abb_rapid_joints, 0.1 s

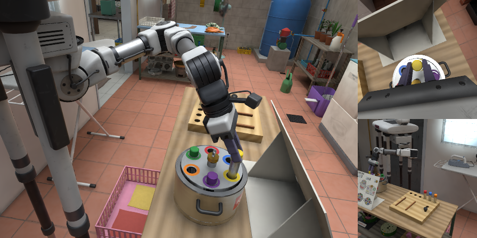R joints 7 103 81 125 101 76 -65, 398 -470 216, 16 -47 -87, -95 -32 0, 26. Torso joints 637. Base. Camera -50 -595 570, 70 48 -52, 60 -80 7
MoveAbsJ [7.3,102.9,81.3,124.8,101.4,76.2,-65.3], vmax, fine, tool0;
g_MoveTo 25.6;
Set_torso [636.9];
Set_base [0.0,0.0,0.0];

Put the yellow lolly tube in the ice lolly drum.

MoveAbsJ [7.6,100.7,85.6,125.9,106.0,74.3,-67.0], vmax, fine, tool0;
g_MoveTo 15.7;
Set_base [-0.1,0.0,0.0];
